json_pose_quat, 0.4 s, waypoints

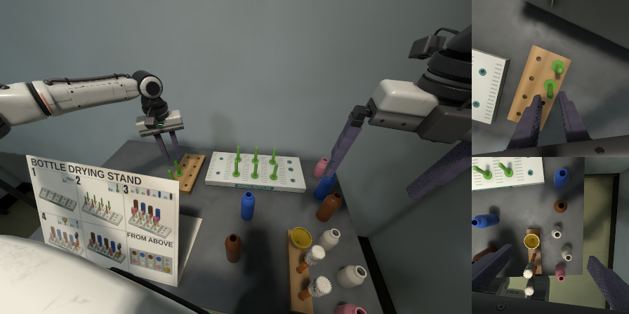R 418 -140 312, 0 0 -100, 0 -100 0, 128. L 491 403 129, 0 0 -100, -64 76 0, 29. Base. Head 20 44. Camera 147 28 560, 67 25 -70, 34 -94 0
{"right": {"position": [0.418, -0.140, 0.312], "rotation": [0.000, -1.000, 0.001, 0.001], "gripper": 0.128}, "left": {"position": [0.491, 0.403, 0.129], "rotation": [0.001, -0.343, 0.939, -0.001], "gripper": 0.029}, "base": [0.000, 0.000, 0.000], "head": [0.351, 0.769]}

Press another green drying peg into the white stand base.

{"left": {"position": [0.491, 0.403, 0.125], "rotation": [0.002, -0.343, 0.939, -0.001]}, "head": [0.349, 0.770]}
